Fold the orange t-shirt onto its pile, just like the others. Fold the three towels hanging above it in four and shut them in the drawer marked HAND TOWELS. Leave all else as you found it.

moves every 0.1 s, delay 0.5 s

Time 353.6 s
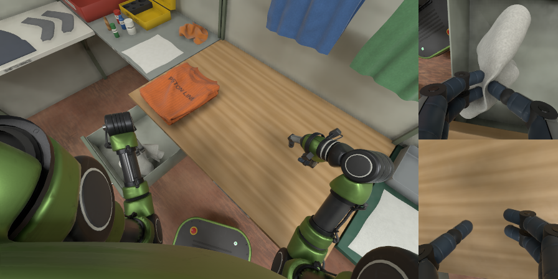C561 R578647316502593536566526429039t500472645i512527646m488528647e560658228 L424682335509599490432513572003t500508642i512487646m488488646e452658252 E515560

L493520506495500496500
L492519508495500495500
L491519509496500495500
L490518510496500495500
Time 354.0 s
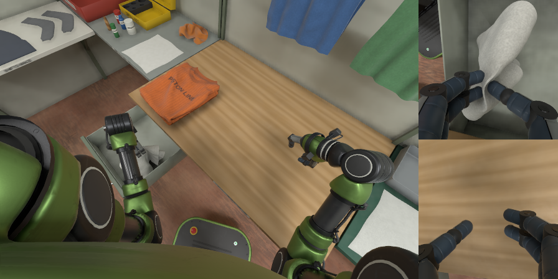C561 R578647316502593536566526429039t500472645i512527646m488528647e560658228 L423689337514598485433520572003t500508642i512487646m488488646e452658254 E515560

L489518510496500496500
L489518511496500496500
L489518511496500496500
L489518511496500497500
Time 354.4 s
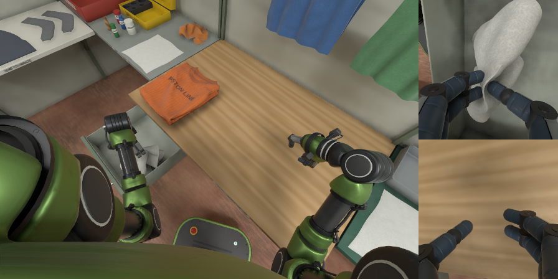C561 R578647316502593536566526429039t500472645i512527646m488528647e560658228 L420697339520596479435529570002t500507641i512487646m488488646e450658259 E515560

L488518512496500497500
L488518512497500497500
L488518513497500497500
L487517513497500497500
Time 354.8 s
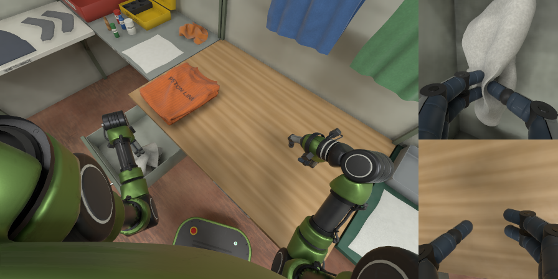C561 R578647316502593536566526429039t500472645i512527646m488528647e560658228 L417704343525593474437536568002t500507641i512487647m488488646e447657266 E515560

L486517514497500497500
L486516514497500497500
L488515513
L489513511498499499500
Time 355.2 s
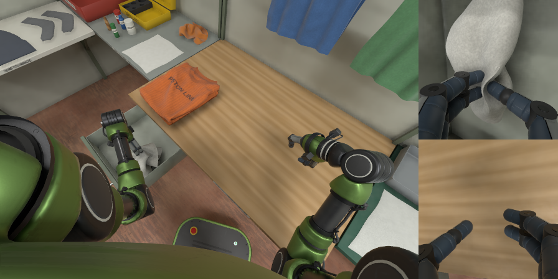C561 R578647316502593536566526429039t500472645i512527646m488528647e560658228 L413710347529591469438543566002t500507641i512487647m488488646e443656273 E515560

L491511509499499499500
L492508508499500499500
L495505505
L497503503
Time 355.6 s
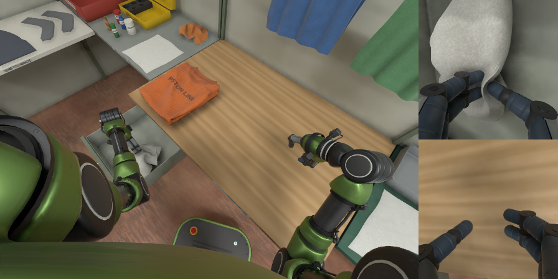C561 R578647316502593536566526429039t500472645i512527646m488528647e560658228 L408717352533588465440548564002t500507641i512487647m488488646e438653282 E515560

hold
hold
hold
L500500500501500501500t500489495i500516493m500514494
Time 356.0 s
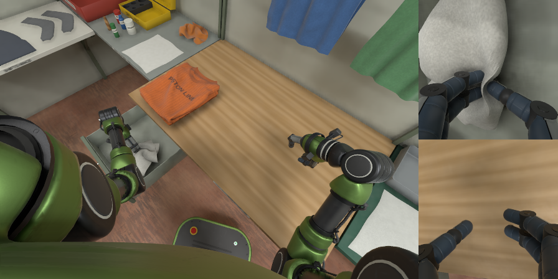C561 R578647316502593536566526429039t500472645i512527646m488528647e560658228 L405721356534586463441550563002t500507641i512487647m488488646e435650288 E515560

L499500501502500502500t500490496i500515493m500513494
L498499501503500502500t500494498i500511495m500509496
L498499501503500503500t500504502i500502498m500501499
L499499501503500503500t500511504i500496500m500495500
L499500501503500503500t500512504i500496500m500495500
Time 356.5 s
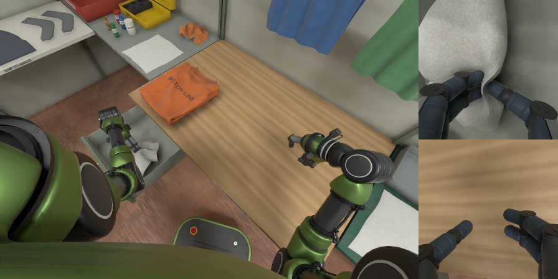C561 R578647316502593536566526429039t500472645i512527646m488528647e560658228 L404721357534587463441550563002t500507641i512487647m488488646e434649290 E515560

L499499501503500502500t500514503i500492500m500491500
L499500500503500502500t500508501i500495500
L499499501503500503500t500507500i500493500m500490500
L498499501503500503500t500502499i500496500m500492500
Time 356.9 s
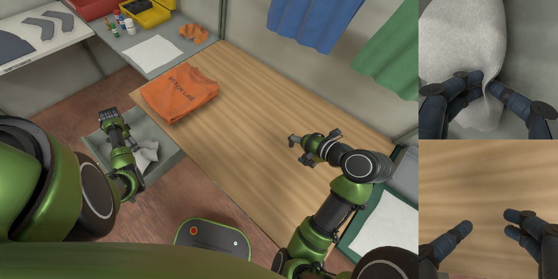C561 R578647316502593536566526429039t500472645i512527646m488528647e560658228 L403721357532589466440546565006t500510643i512486647m488486646e434650289 E515560

L498499501503500503500t500505500i500493500m500489500
L499499501i500495500m500496500
L498499502502500502500t500503500m500500501
L497498503m500503500
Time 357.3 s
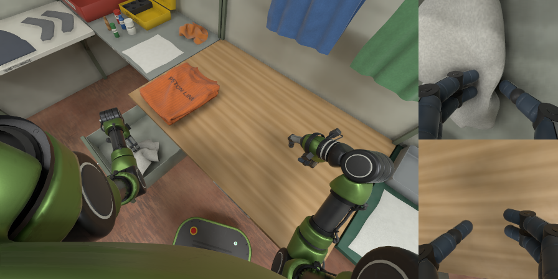C561 R578647316502593536566526429039t500472645i512527646m488528647e560658228 L403721358529591469438542566027t500524646i512480646m488478646e435651287 E515560

L494497506502500502500
L491495509503500502500
L489492511504500503500m500501500
L490489510504500504500
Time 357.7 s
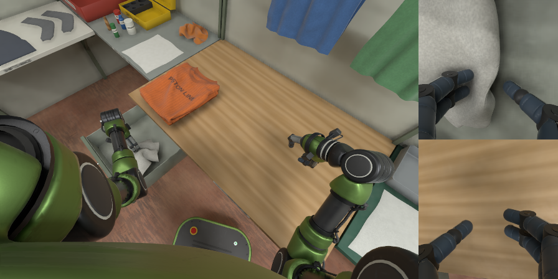C561 R578647316502593536566526429039t500472645i512527646m488528647e560658228 L402721359526592472437538568040t500528646i512473647m488469646e436651286 E515560

L494485506505500505500
L499481501505500505500
L502478497505500505500
L503475496505500505500
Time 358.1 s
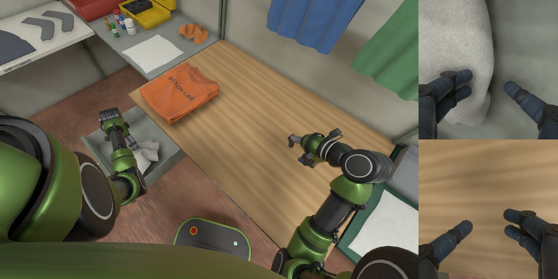C561 R578647316502593536566526429039t500472645i512527646m488528647e560658228 L400720361524594474436535569039t500529645i512472647m488472646e436651286 E515560

L503473496506500505500
L504472495506500505500
L504472495505500505500
L505474495505500505500
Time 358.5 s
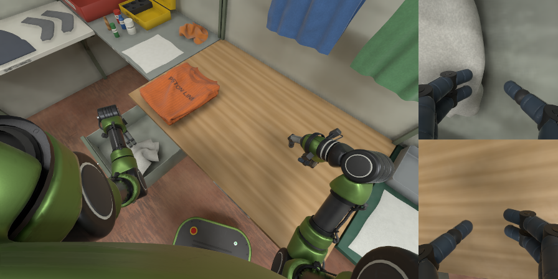C561 R578647316502593536566526429039t500472645i512527646m488528647e560658227 L397715364519596480435527570039t500529645i512472647m488472647e436651285 E515560

L506476495505500504500
L507477494505500504500
L509478493505500504500
L511478493505500505500
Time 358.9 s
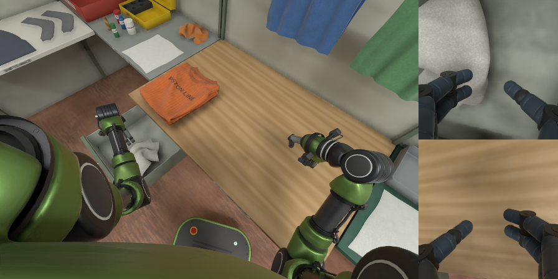C561 R578647316502593536566526429039t500472645i512527646m488528647e560658228 L398707363513598486433519572039t500529645i512472647m488472647e440654280 E515560

L514479492505500505500
L516479492505500505500
L517480491504500504500
L517481492504500504500
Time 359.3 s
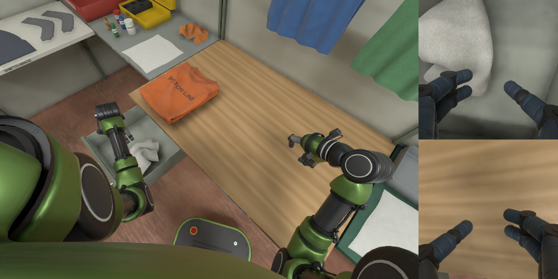C561 R578647316502593536566526429039t500472645i512527646m488528647e560658228 L400697361507600493432510573039t500529645i512472647m488472647e442655275 E515560

L515485492504500503500
L513487494503500503500
L509491495502500502500
L506494497
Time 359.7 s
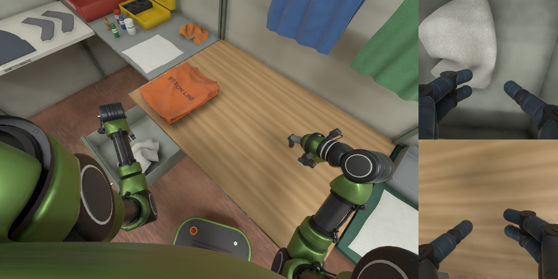C561 R578647316502593536566526429039t500472645i512527646m488528647e560658228 L404691359501600499432502573039t500529645i512472647m488472647e446657269 E515560

L503497498501500501500
hold
hold
hold
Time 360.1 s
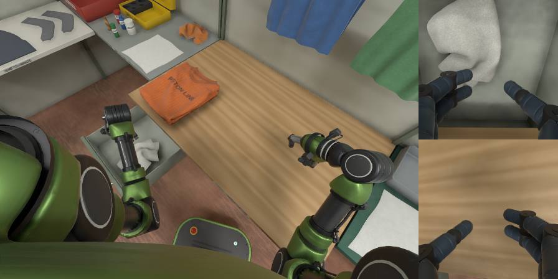C561 R578647316502593536566526429039t500472645i512527646m488528647e560658228 L410685357496600504432494573039t500529645i512472647m488472647e449658264 E515560

L500500498500499499500
L500501497500497498500t500499500i500501500m500501500
L499501494500494496500
L499502492500491494500
